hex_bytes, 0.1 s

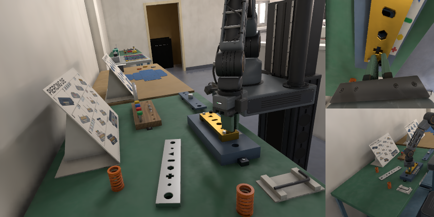R 177 293 587, 0 100 0, 80 0 59, 11. Base. Camera 371, -4 34 94, 99 11 0

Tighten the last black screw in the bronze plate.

80180680080080082FFFF800800800
